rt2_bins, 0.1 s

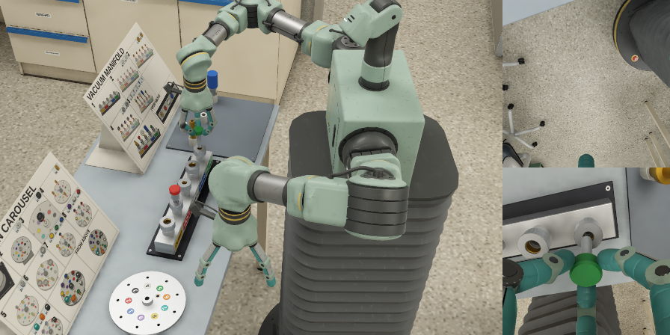R 449 -245 1017, 0 0 -100, -81 -58 0, 23, tips 0 -20 146, 17 10 146, -17 10 146. L 326 359 1162, 0 0 -100, 0 -100 0, 142, tips 0 82 147, 71 -41 147, -71 -41 147. Base. Camera 298 1178 2190, 0 -73 -68, -100 -1 1

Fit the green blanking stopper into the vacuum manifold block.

0 128 127 126 130 128 128 240 128 128 128 127 128 127 128 128 128 128 128 128 128 128 128 0 128 128 128 128 128 128 128 128 128 128 128 128
